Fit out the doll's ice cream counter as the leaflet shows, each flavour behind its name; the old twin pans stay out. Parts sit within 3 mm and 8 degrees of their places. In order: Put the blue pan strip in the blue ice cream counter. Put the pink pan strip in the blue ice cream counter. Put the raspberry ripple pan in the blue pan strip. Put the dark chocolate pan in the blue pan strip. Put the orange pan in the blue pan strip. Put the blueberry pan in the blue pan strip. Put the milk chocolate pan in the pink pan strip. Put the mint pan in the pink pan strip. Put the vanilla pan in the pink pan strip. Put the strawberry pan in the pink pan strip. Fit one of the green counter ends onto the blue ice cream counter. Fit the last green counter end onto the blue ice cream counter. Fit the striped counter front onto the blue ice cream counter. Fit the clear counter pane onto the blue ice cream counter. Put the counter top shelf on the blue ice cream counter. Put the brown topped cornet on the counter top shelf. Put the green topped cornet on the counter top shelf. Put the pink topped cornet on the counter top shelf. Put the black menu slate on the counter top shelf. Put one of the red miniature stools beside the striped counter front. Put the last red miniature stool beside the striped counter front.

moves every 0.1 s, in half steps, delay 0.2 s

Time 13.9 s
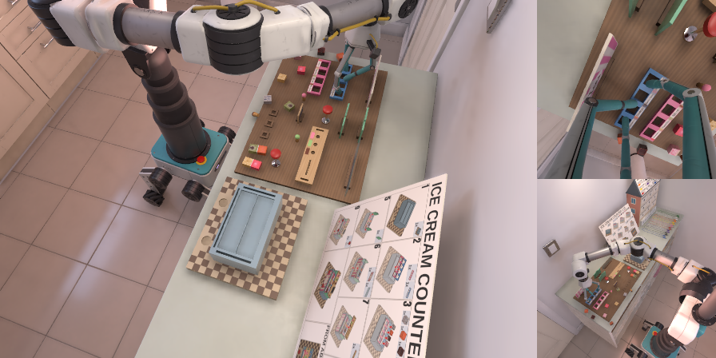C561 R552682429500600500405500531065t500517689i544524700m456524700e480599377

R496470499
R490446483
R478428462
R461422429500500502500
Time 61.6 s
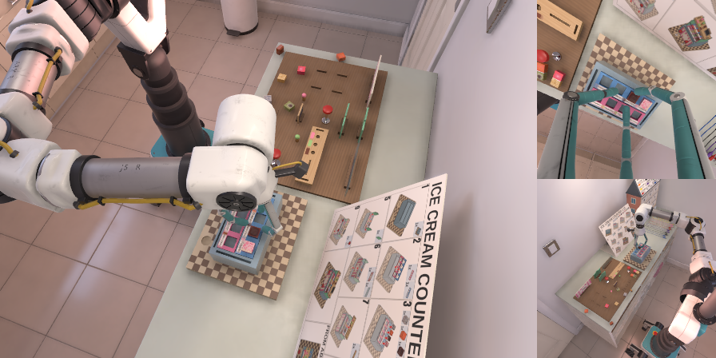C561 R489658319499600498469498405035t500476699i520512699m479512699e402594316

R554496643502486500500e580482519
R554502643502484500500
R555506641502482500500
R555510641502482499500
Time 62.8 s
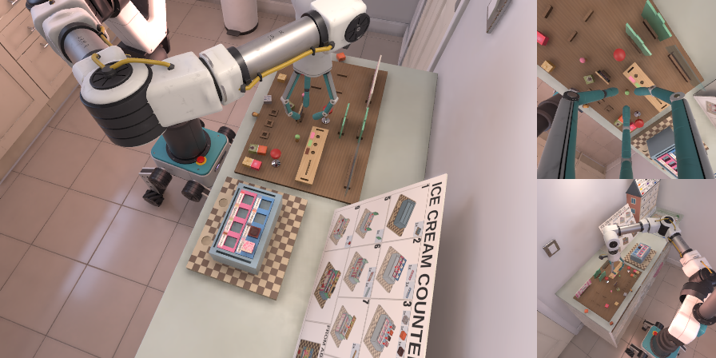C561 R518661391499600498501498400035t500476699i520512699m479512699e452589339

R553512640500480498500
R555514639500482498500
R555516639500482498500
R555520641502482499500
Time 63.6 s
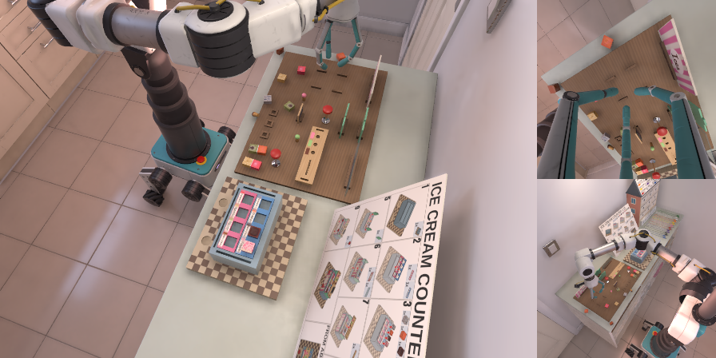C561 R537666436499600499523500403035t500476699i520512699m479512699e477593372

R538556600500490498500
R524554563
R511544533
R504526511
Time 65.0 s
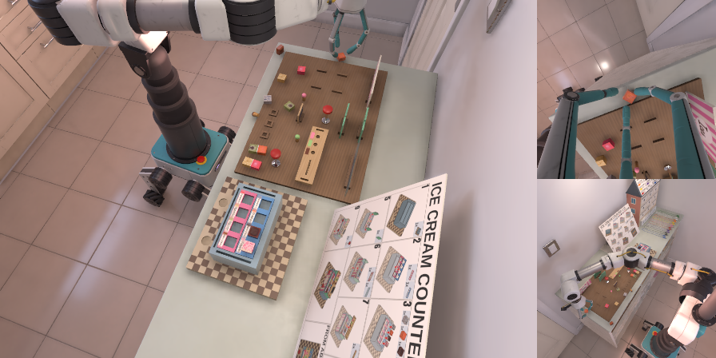C561 R547680462500600500532500405035t500476699i520512699m479512699e485601398

R498514501
R498518501
R498514501
R498508501
hold
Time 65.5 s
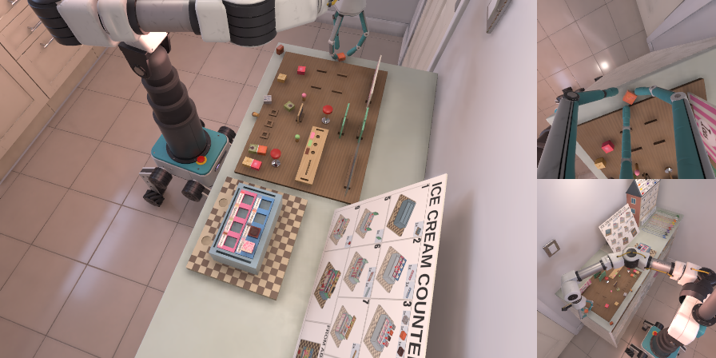C561 R547683461500600499532500405036t500476699i521513699m479512699e485603398

hold
hold
Rt500503500i498499500m502499500
Rt500505500i493496500m506497500
Ri496497500m504498500
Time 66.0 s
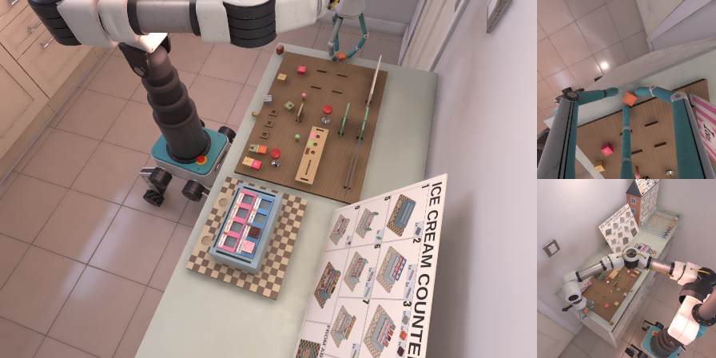C561 R547684461500600500532500405036t500476699i521513699m479512699e485603398

Rt500505500i496497500m503498500
Rt500505500i496498500m504498500
hold
Rt500501499i497498499m503499499
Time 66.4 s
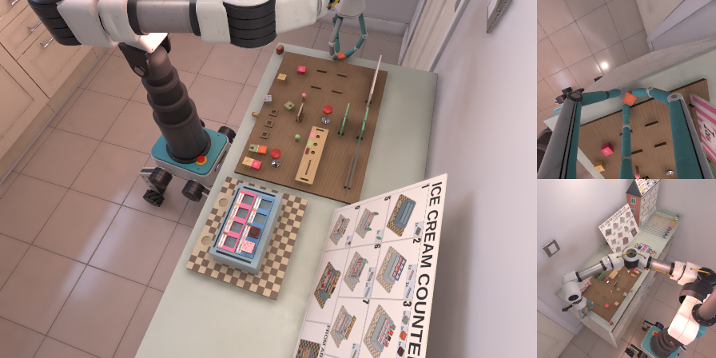C561 R547684461500600500532500405023t500483699i516509700m483509699e485603398

Rt500504498i492496497m508496497
Rt500504498
Rt500505499i490496497m509496497
hold
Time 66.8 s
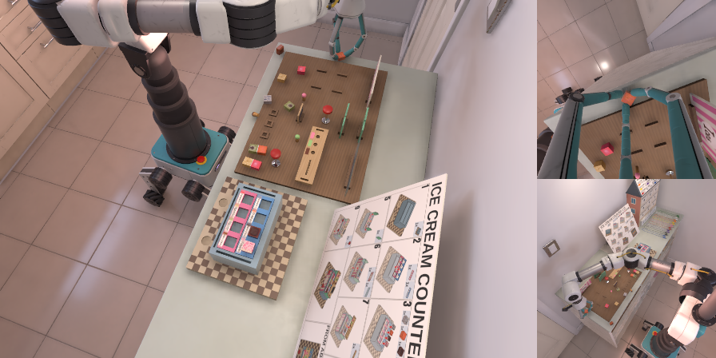C561 R547684461500600500532500405018t500488698i515507699m484507699e485603398

hold
hold
R498486501
R497472497
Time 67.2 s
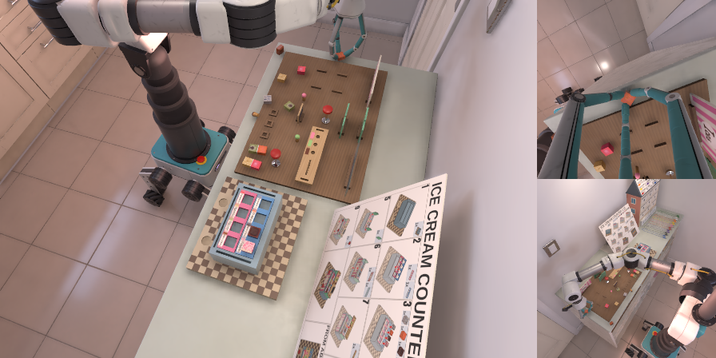C561 R547684461500600500532500405017t500488698i515506699m484507699e485603398

R489452477500502500500
R477440449500506500500
R465436414500510500500
R454442390500512500500
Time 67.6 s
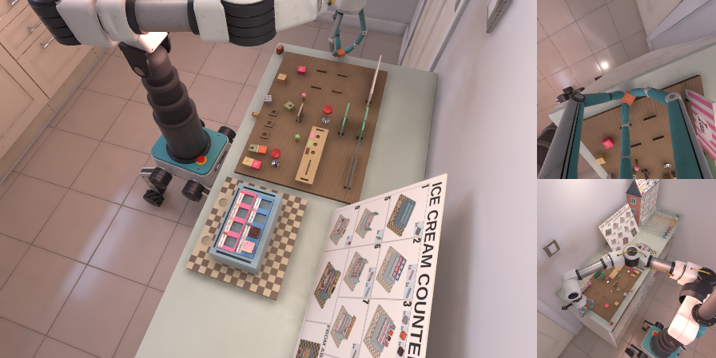C561 R546679459500600500531500405017t500488698i515506699m484507699e485601396

R447452376500514500500
R444460373500516502500
R442466371500518502500i491498497
R444470372500518502500
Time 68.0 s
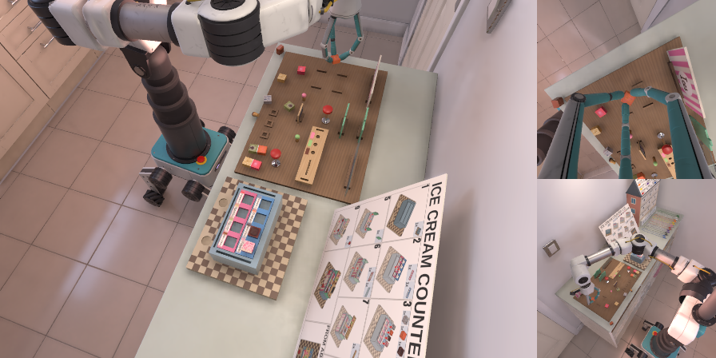C561 R539669440501600500524500403017t500488698i515506699m484507699e479594377

R444474372498520501500
R444476372498520501500e427488402
R444478372498520501500m510498497e419486407
R444480372500520502500
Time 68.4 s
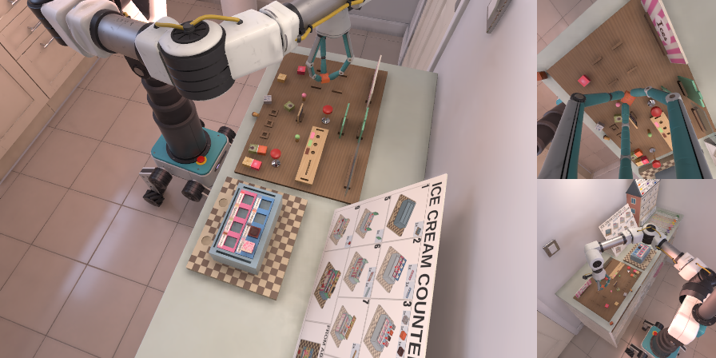C561 R529664417501600499512499401017t500488698i515507699m484507699e468591356

R444478372500522502500m510498498
R444478372499522504500
R446478372497522503500
R446478374498520501500
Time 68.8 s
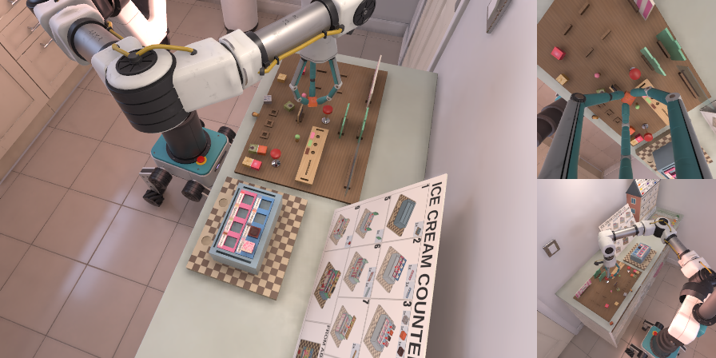C561 R518660391500600499498499400017t500489698i515507699m484507699e448590336

R444478373498520501500e403500442
R444478372498520501500e400502447
R444480372498520501500e402504454
R444480372498520501500e405506461
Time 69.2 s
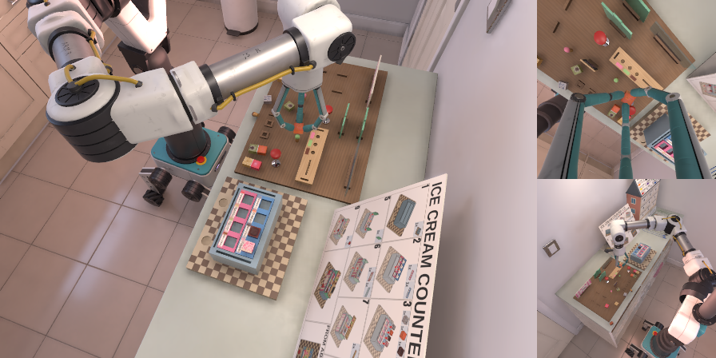C561 R508657367500600499485499401017t500489698i515507699m484507699e431590325

R444484372498518500500e407510466
R445486370498518500500m510498497e410510472
R445496370498516501500
R446504372498514501500
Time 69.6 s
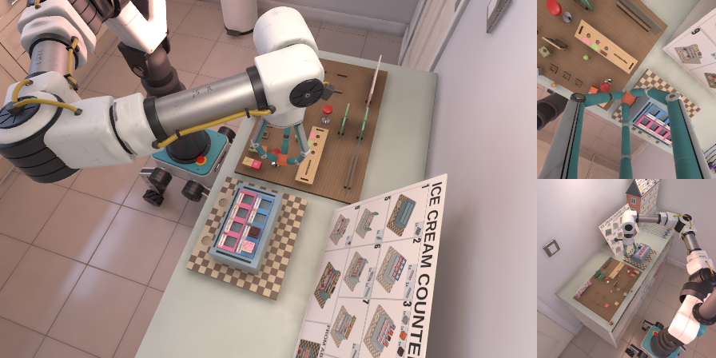C561 R498654344500600498474498403017t500489698i515507699m484507699e414591319

R452518390498512501500
R459530412498510500500
R474536446
R487534476
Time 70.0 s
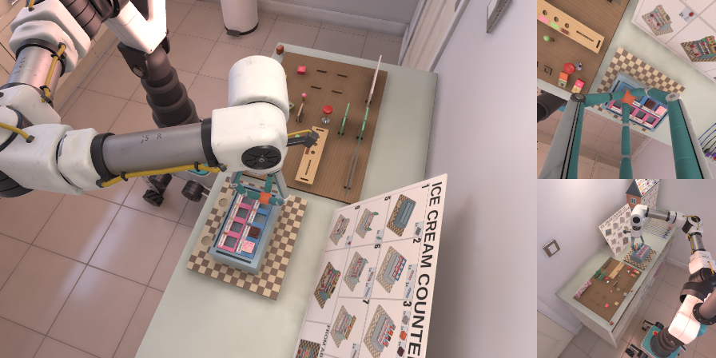C561 R490657323499600498466498406017t500489698i515507699m485507699e402594316

R497522495
hold
hold
hold
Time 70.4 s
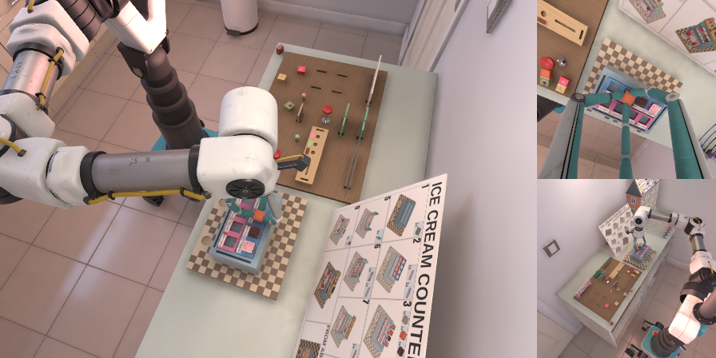C561 R488662320499600498465498406017t500489698i515507699m485507699e400596315

Ri490498498
R500498502
hold
hold
R499498504501502502500
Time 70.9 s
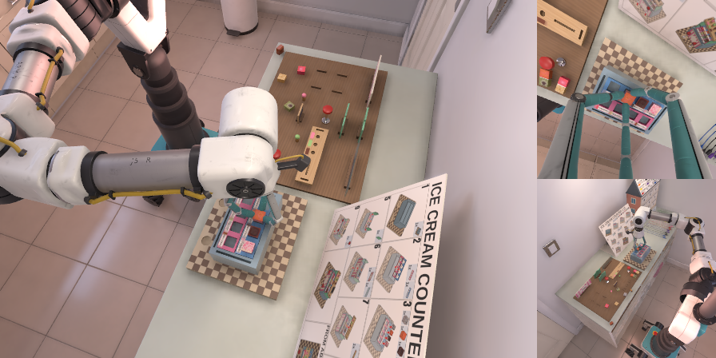C561 R488662320499600497465497406017t500489698i515507699m485507699e400596315

R501500504501502504500
R501502504501502504500
R501502502
R500504502
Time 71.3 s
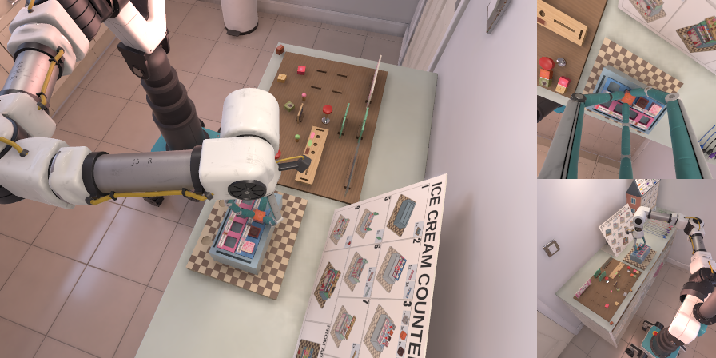C561 R488663320498600498465497406017t500489698i515507700m485507699e402596316

R498504501
R498508501
R497506503
R499504504
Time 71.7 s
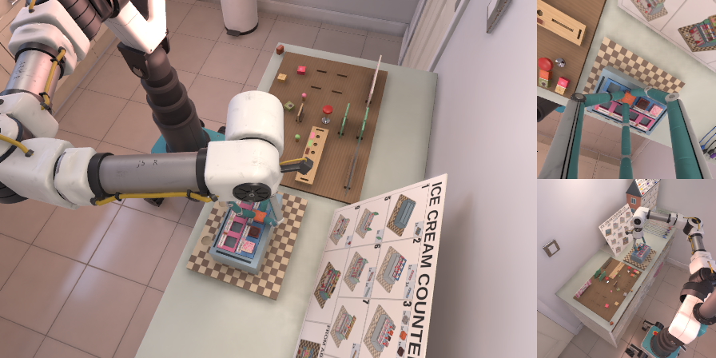C561 R489664320497600498464497407017t500489698i515507700m485507699e402597316

hold
Ri490499497
hold
Ri491498497
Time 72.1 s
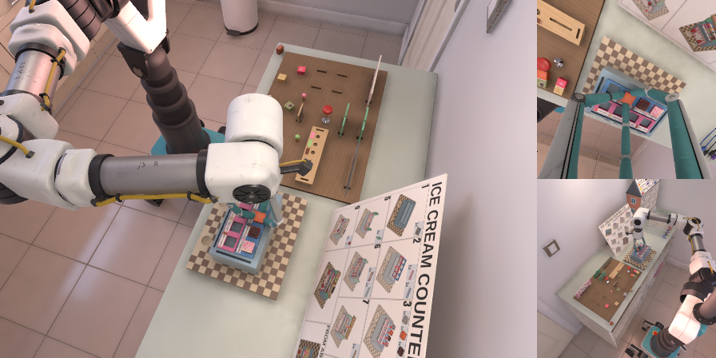C561 R489665320497600498464497407017t500489698i515507699m484507699e402597316

hold
hold
Rt500501500i495499499m505499499
Rt500501500i500500501m500500501
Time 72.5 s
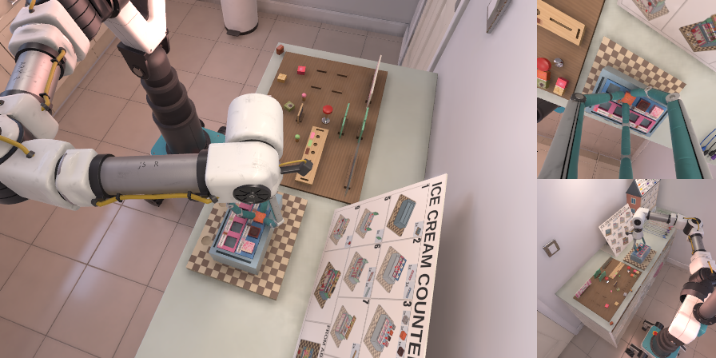C561 R489665320497600498464497407017t500489698i515507699m484507699e402597316

Rt500499500i501501500m499501500
Rt500498500i502501500m499501500
Rt500497500i502501500m499501499
Rt500497500i503502500m498502500
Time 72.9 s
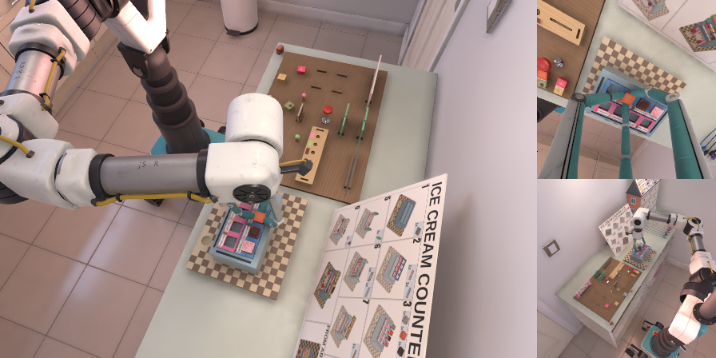C561 R489665320497600498464497407019t500489698i515508699m483508700e402597316

Rt500492501i506504501m495504500
Rt500492501i507505501m496504500
Rt500493501m498503500
Ri500501500m499502500
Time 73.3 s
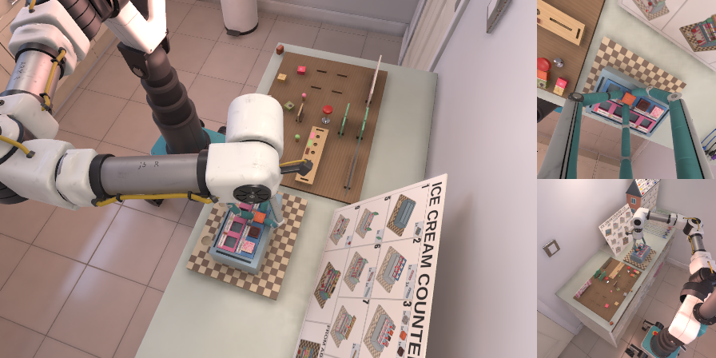C561 R489665320497600498464497407026t500484698i518509699m481510699e402597316

hold
Rt500499500
hold
hold
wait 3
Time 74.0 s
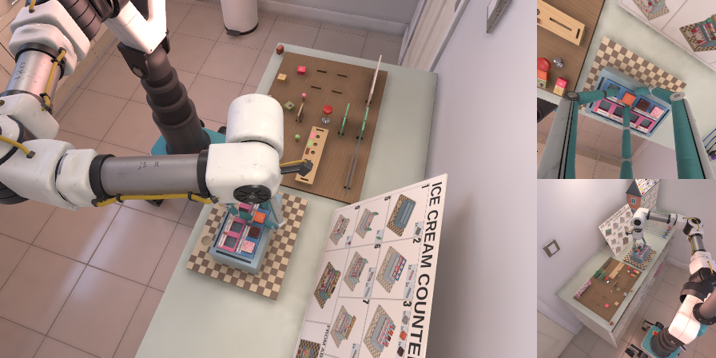C561 R489665320497600498464497407036t500476699i521512700m478513699e402597316

hold
R499486506
R498472510m501500500
R499458531500498500500m501499500
R501454558500494500500e510482502
R500462593500492500500e516480502
R503474618502488500500e523484506
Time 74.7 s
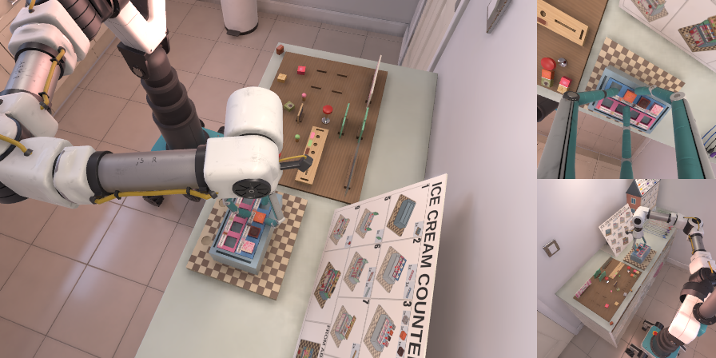C561 R488661321497600498465497406036t500476699i521512700m479513699e402596316

R502488636502486500500e531490507
R501498640502484500500e539494507
R501506642502484500500e545494511
R501510640502484499500
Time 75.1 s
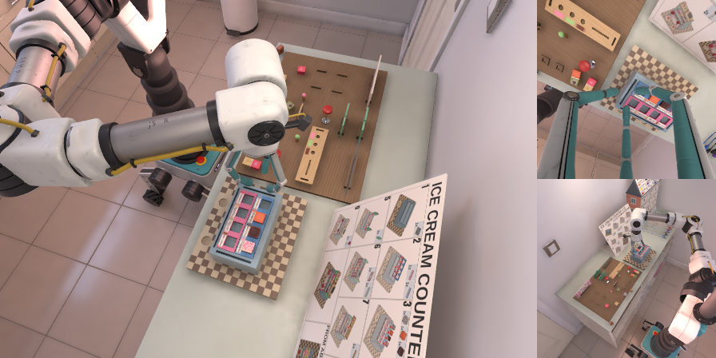C561 R489657340497600498471498404036t500476699i521512700m479512699e406592317

R501512642502482499500
R501516640502482499500
R501518640502482499500
R501522640502482499500e577496531
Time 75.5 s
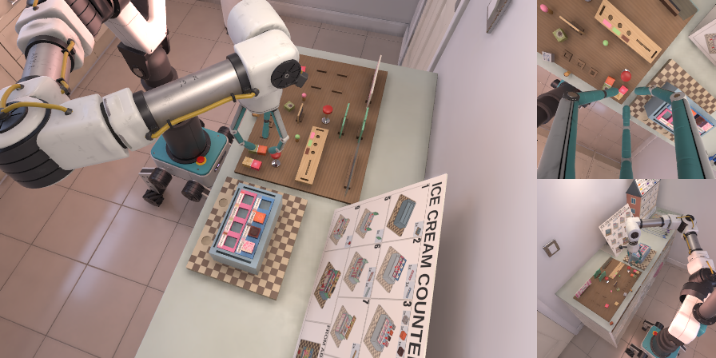C561 R490658364498600499481498402036t500476699i521512700m479512699e416591319

R501524640502482499500e583494538
R500528638502482499500
R500536636502484499500
R501542632502486499500
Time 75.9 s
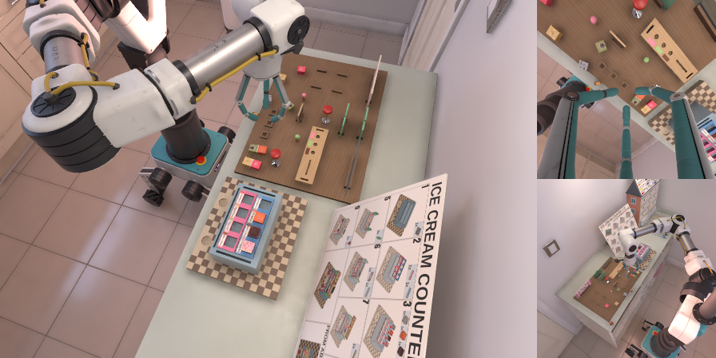C561 R490662388499600499492499400036t500476699i521512700m479512699e431590325

R501552615502488499500
R499558592
R499554555500494500500
R497540528
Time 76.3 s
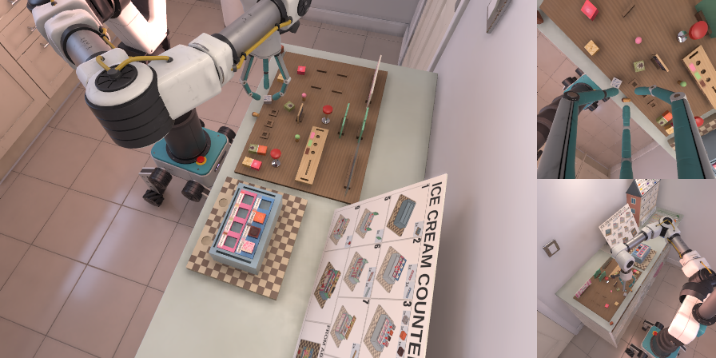C561 R491671413499600500502500400036t500476699i521512700m479512699e451593337

R498522510
hold
R500502502
R500500502
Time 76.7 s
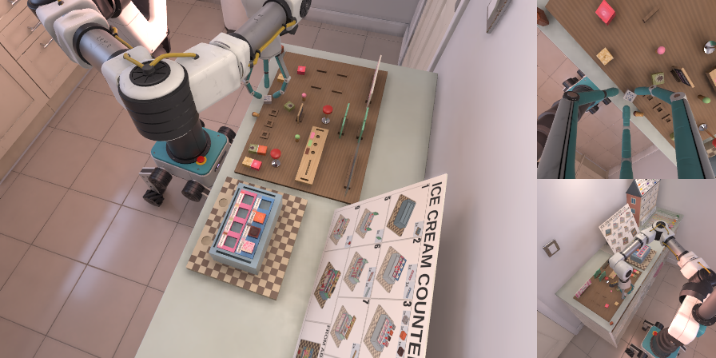C561 R491678418499600499504499400036t500476699i521512700m479512699e454595339

hold
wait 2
R500504502t500499500m499501500
R500512502
R500516502
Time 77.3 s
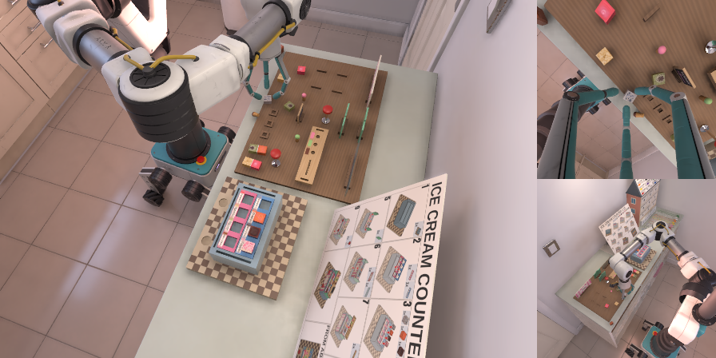C561 R491678418499600500504500400036t500476699i521512700m479512699e454596339

R500514502e497502497
R499508504
hold
hold
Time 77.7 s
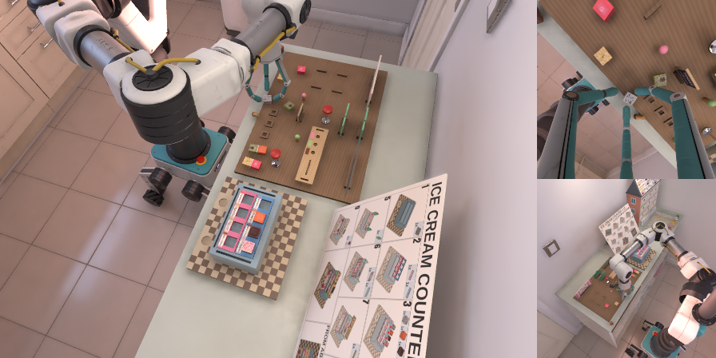C561 R491681418499600500504500400037t500475699i521512700m478513699e454596339

hold
R500498502
Rt500502500i497498500m502499500
Rt500508500i495497500m507496500
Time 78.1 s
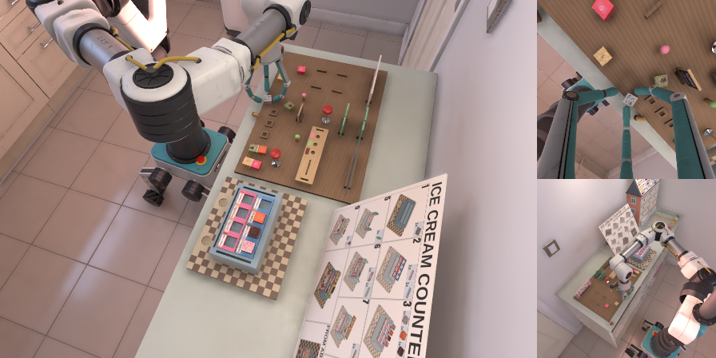C561 R491682418499600500504500400037t500475699i521512700m478513699e454596340

Rt500505500m508495500
Rt500504500i495497500m504498500
Rt500501500i498499499
Rt500504499i493497498m505497498
Rt500506498i491496497m509495497
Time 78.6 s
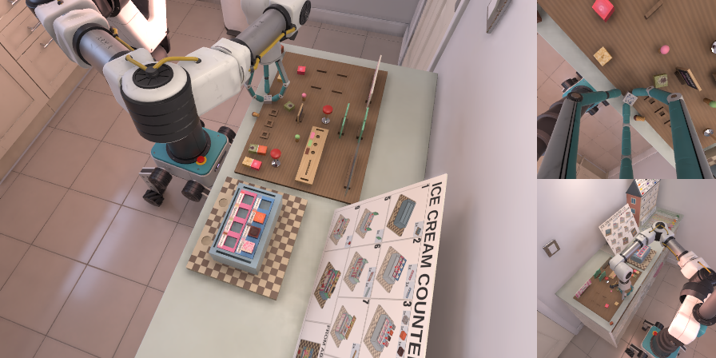C561 R491682418499600500504500400024t500482699i517509700m484509700e454596340

Rt500506498i491495497
hold
hold
hold
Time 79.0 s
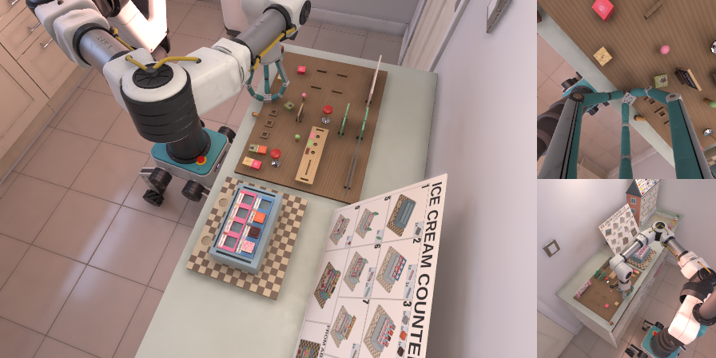C561 R491682418499600500504500400018t500487697i515506699m484506699e454596340

hold
R498486501
R499472496
R500450475500502498500
R500436449500506500500i491498498
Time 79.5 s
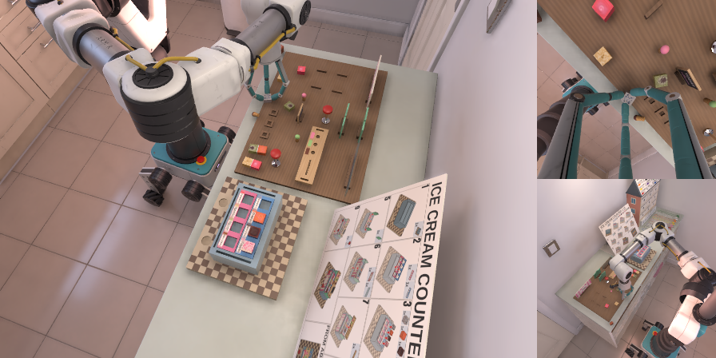C561 R491681418499600500504500400017t500488697i515506699m485506699e453595339

R500430416500510500500
R498434388500512502500
R498444372500514502500
R500450364498516501500e397492442
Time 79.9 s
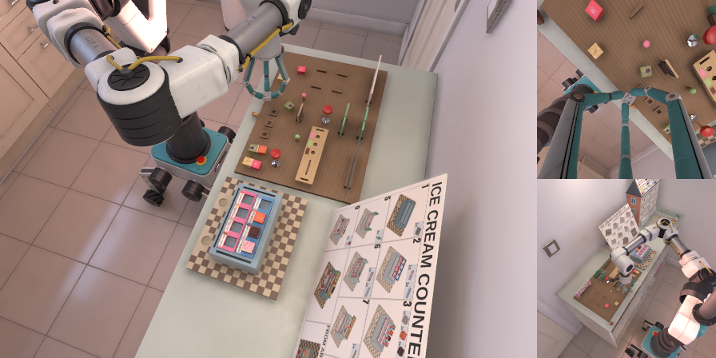C561 R491670408500600500500500400017t500488697i515506699m484506699e442592331

R500456362498518501500e402496452
R500460362498518501500e405496459
R500466360498518501500
R500468360498518501500
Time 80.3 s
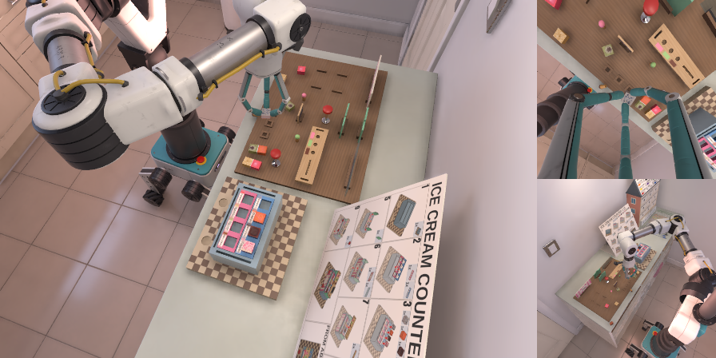C561 R491662383499600500490500401017t500488697i515506699m484506699e425591322

R499472360498518501500
R499476358496516501500
R499484358496516501500e444506485
R499492360496514499500e453508489
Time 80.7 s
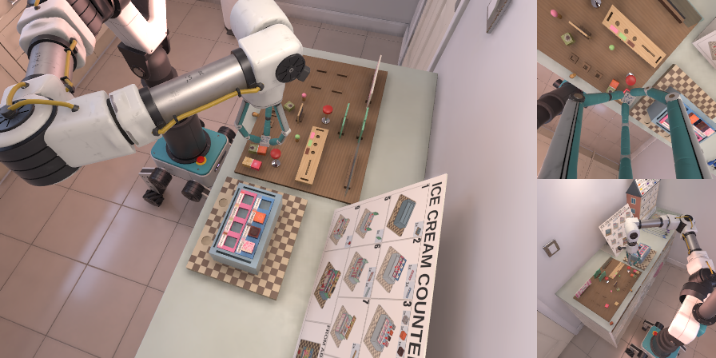C561 R491657361498600500480500402017t500488697i515506699m484506699e415591319

R498508378498512500500e463510491
R498526403498508500500
R500536440
R500534473498502500500
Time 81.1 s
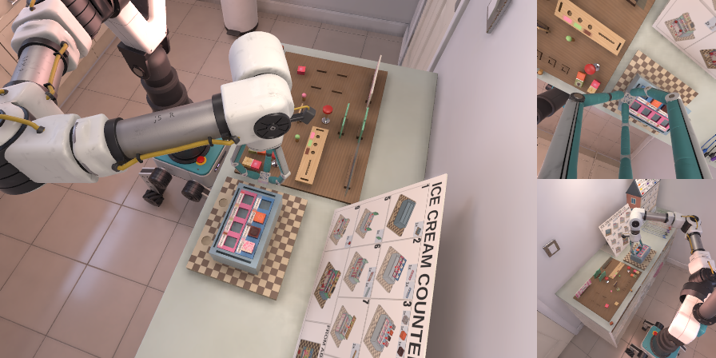C561 R491656336498600499472499404017t500488697i515506699m484506699e406593317

R499522494
hold
R499500504498500500500
hold
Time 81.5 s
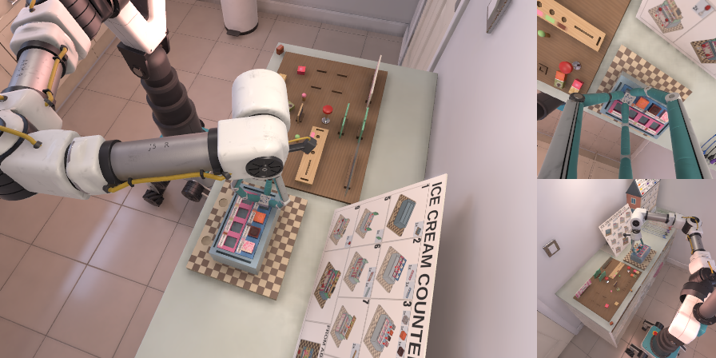C561 R491662328498600499470498405017t500488697i515506699m484506699e405595316

hold
R499498504496504501500
R500500502496506501500
R499502504i491499497
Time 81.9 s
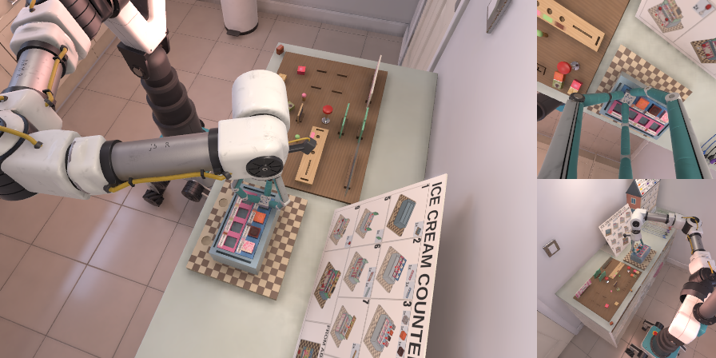C561 R491662328498600498470498405017t500488697i515506699m484506699e405595316

R500502502
R499504504
R500506502
R499508504
